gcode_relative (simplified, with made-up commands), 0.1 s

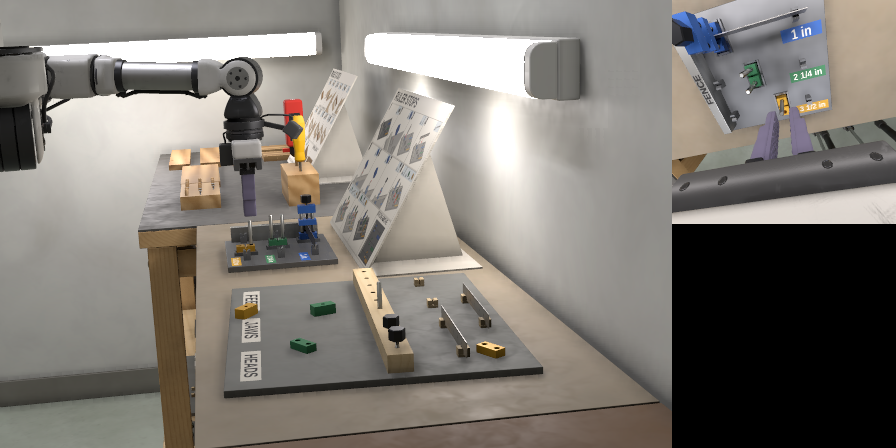R 573 316 94, 0 0 -100, -1 -100 0, 15. Base. Camera 511 -1314 404, 12 97 -21, 99 -14 -5

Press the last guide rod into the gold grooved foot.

G91 G1 X5.7 Y-16.5 Z1.4 A0.0 B0.0 C-0.2 S20.0
